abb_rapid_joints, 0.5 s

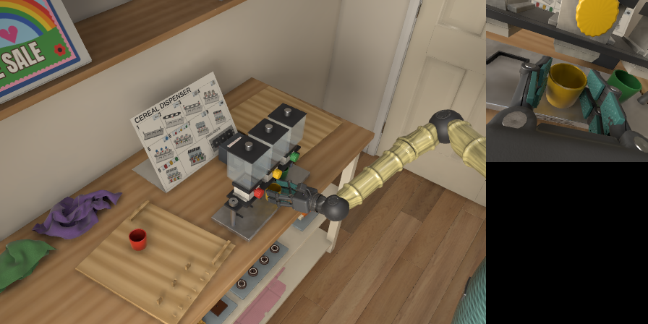R joints 74 52 77 116 -10 68 104, 825 -216 63, 96 -6 -27, -7 -100 0, 54. Torso joints 691. Base. Camera 353 822 1229, 38 -64 -67, -84 -53 3
MoveAbsJ [74.5,51.9,77.0,115.8,-10.1,68.4,103.6], vmax, fine, tool0;
g_MoveTo 54.3;
Set_torso [691.0];
Set_base [0.0,0.0,0.0];

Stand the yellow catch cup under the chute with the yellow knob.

MoveAbsJ [75.2,49.8,77.2,110.2,-9.0,64.7,103.8], vmax, fine, tool0;
g_MoveTo 44.5;
Set_base [-0.2,0.0,0.0];
